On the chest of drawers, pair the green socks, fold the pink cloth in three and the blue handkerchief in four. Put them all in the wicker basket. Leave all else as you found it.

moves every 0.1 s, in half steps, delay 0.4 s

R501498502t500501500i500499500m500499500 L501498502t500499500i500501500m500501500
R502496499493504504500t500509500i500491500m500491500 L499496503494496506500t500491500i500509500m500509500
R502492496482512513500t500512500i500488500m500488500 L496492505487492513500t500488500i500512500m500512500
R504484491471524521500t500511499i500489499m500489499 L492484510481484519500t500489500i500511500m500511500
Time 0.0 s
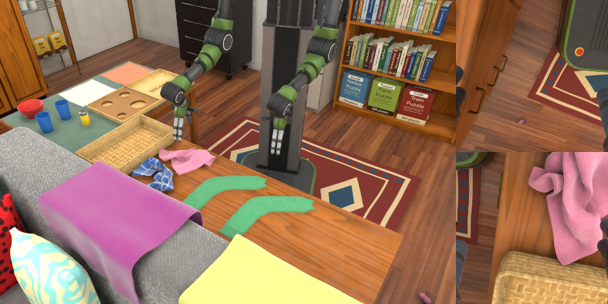C537 R452739603500600500470500405126t500425646i512574647m488574647e494653652 L557739576500600500530500595126t500575645i512426647m488426647e602655623

R506474487461536525500t500510499i500490499m500490499 L485474514481476522500t500489500i500511500m500511500
R505464478458548520500t500511500i500489500m500489500 L477466517488466519500t500489500i500511500m500511500
R504458469460558511500t500512500i500488500m500488500 L470460517497458514500t500489500i500511500m500511500
R501454461464566499500t500512500i500488500m500488500 L462454515507452507500t500489500i500511500m500511500
R501452457468570490500t500512500i500488500m500488500 L457452515513448501500t500489500i500511500m500511500
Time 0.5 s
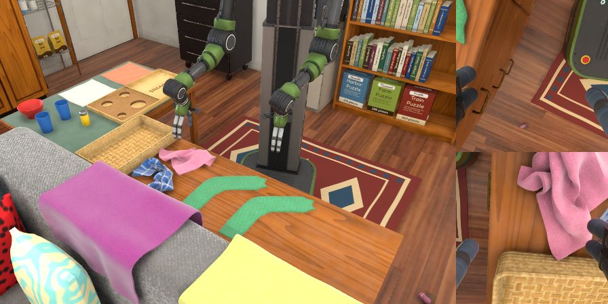C537 R452738602492599490462488408105t500438646i512560647m488560647e498655656 L556738576493600493524509597106t500562646i512439647m488439647e606656628

R500450455473572484500t500512500i500488500m500488500 L456450516517446494500t500489500i500511500m500511500
R499450453479572478500t500512500i500488500m500488500 L456450516520446487500t500489500i500511500m500511500
R499450453487570473500t500512500i500488500m500488500 L457452518520446487500t500489500i500512500m500512500
R498452452497568469500t500503500i500498500m500498500 L457452518515448490500t500498500i500502500m500502500
R497454450506568465500t500507499i500495499m500495499 L457456518510450494500t500494499i500505499m500505499
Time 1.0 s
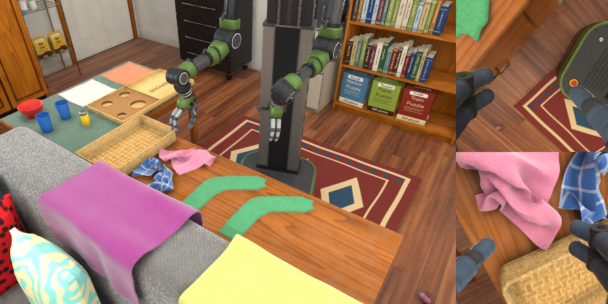C537 R452728593478593471425465444065t500458646i512541647m488541647e504657666 L548728580491599491488508599068t500543646i512458647m488458647e610657633

R493456448515566464500t500502500i500499500m500499500 L459458517505452497500t500498499i500501499m500501499
R493458448522566464500t500506499i500495499m500495499 L459460517502452499500t500494499i500505499m500505499
R492460446529564467500t500500501i500498500m500498500 L460464516500454500500t500497500i500504500m500504500
R492462443525566472500t500504500i500497500m500497500 L457464515501452502500t500497500i500502500m500502500
R492460439519570481500t500499501i500500501m500500501 L456462516501450502500t500493499i500505500m500505500
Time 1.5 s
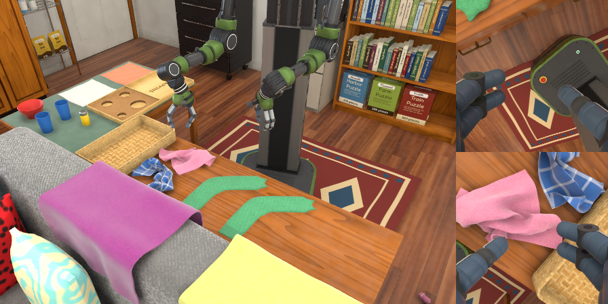C537 R451718582485597480402483490044t500470645i512531646m488531646e497655658 L538718583500600500452500588049t500533645i512467646m488467646e606657631

R491460437511574488500t500499500 L452462518501448502500t500498500i500501500m500501500
R492460434506578494500t500498500 L451462519498446501500t500502501
R489460431501578497500 L448462519498446501500
R489460427497578499500 L447464517498446501500
R488462425498578501500 L444464516499446503500t500501500
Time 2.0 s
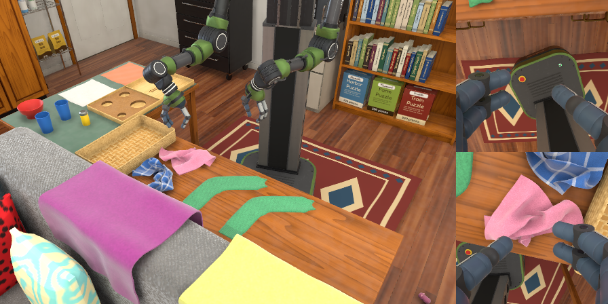C537 R449711570499600499407499538040t500471646i512529647m488529647e487649645 L529711586501600500424500565037t500526645i512472646m488472646e606657633

R488464425498578501500 L444464516501444502500
R485464424498578501500 L444464516499444503500
R487464423498578501500 L444464516498444501500
R486462426498576501500 L445466518498448501500
R490464428498572501500 L449466516500450500500
